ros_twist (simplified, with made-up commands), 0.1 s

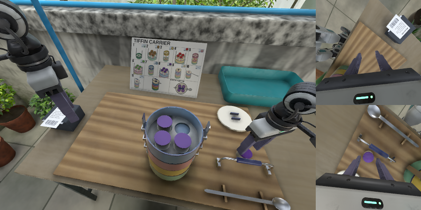R 414 -304 76, 0 0 -100, -36 93 0, 60. L 397 319 223, 0 0 -100, 74 67 0, 55. Base. Camera 150 9 547, 69 8 -72, 11 -99 0

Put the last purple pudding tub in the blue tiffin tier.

right_twist: {linear: {x: 0.005, y: 0.000, z: -0.046}, angular: {x: 0.00, y: 0.00, z: 0.00}}
right_gripper: {position: 0.060}
left_twist: {linear: {x: 0.000, y: 0.000, z: 0.000}, angular: {x: 0.00, y: 0.00, z: 0.00}}
left_gripper: {position: 0.055}
cmd_vel: {linear: {x: 0.000, y: 0.000}, angular: {z: 0.00}}
